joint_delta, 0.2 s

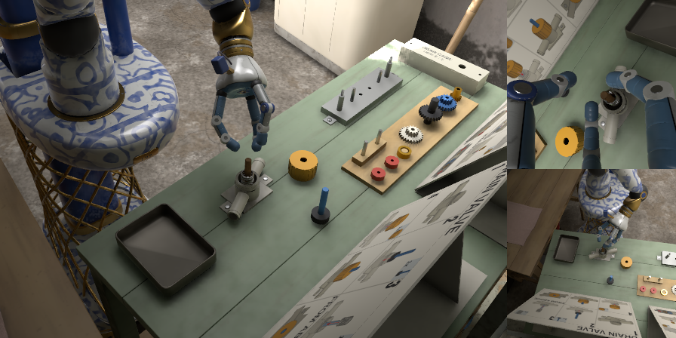R joints 11 28 67 137 -91 77 -67, 446 138 134, 72 -36 -59, -68 -23 -70, 39, tips 0 -28 147, 23 14 147, -24 14 147. Torso joints 482. Camera 937 -275 717, -53 46 -71, 63 78 3

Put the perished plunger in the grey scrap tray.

R476529472502475511525495t500504499i497498500m503498499
